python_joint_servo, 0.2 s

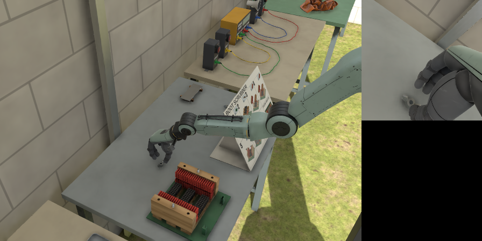R joints -36 29 49 -14 -42 23, 637 384 870, 0 0 -100, 94 35 0, 32, tips 20 31 148, 31 82 150, 9 82 150, -14 48 79. Torso joints 834. Base. Camera -284 935 1942, 63 -45 -63, -57 -82 1
arm.servo_j([-0.624, 0.499, 0.854, -0.238, -0.741, 0.393])
arm.gripper.move(0.032)
arm.move_thumb(0.020, 0.031, 0.148)
arm.move_index(0.031, 0.082, 0.150)
arm.move_middle(0.009, 0.082, 0.150)
arm.move_ring(-0.014, 0.048, 0.079)
torso.move(0.834)
base.move(0.000, 0.000, 0.000)

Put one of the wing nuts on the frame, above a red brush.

arm.servo_j([-0.625, 0.501, 0.845, -0.242, -0.733, 0.401])
arm.gripper.move(0.034)
arm.move_thumb(0.020, 0.029, 0.148)
arm.move_index(0.030, 0.082, 0.150)
arm.move_middle(0.009, 0.083, 0.150)
